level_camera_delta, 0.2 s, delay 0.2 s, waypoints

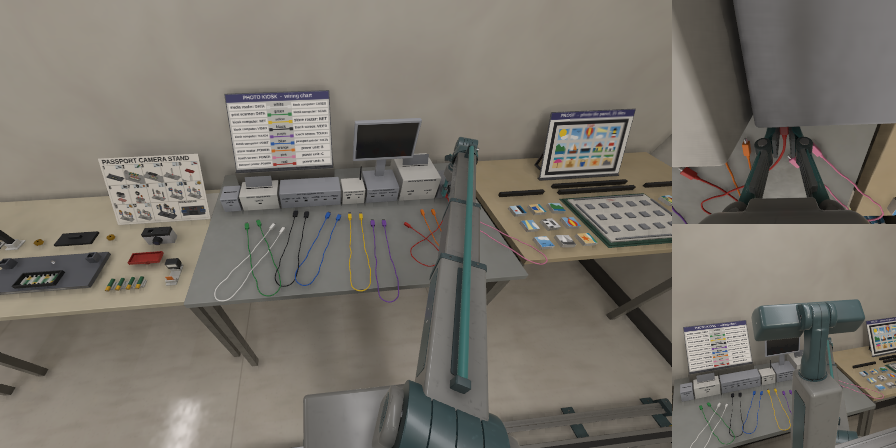R 492 755 896, 0 100 3, 100 0 9, 11. Base. Camera 1659, 0 73 68, 100 0 0

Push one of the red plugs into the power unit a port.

R501500511501499501489 B500500500
